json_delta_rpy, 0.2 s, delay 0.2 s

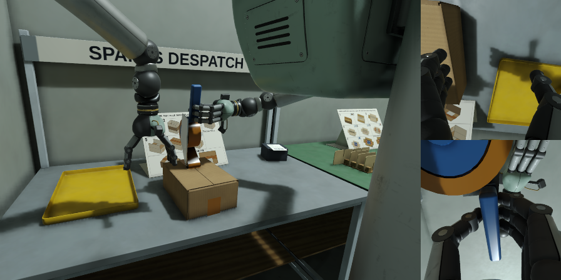R 548 8 1140, 2 100 -4, -98 1 -20, 16, tips 0 -18 144, 23 16 146, 0 16 146, -23 16 147. L 481 186 1001, 1 -1 -100, 2 100 -1, 119, tips 0 69 145, 23 -69 147, 0 -68 147, -23 -68 147. Base. Camera -180 344 1247, 85 -47 -25, -47 -88 3

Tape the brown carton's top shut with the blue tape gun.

{"right": {"position": {"x": -20.7, "y": -0.5, "z": -0.3}, "grip": 0.01}, "left": {"position": {"x": 27.1, "y": -6.3, "z": 0.4}, "grip": 1.00, "thumb": {"thumb_x": 0.0, "thumb_y": 8.3, "thumb_z": -5.0}, "index": {"index_x": 0.0, "index_y": -7.4, "index_z": -4.7}, "middle": {"middle_x": 0.0, "middle_y": -7.2, "middle_z": -4.7}, "ring": {"ring_x": 0.0, "ring_y": -7.1, "ring_z": -4.7}}}
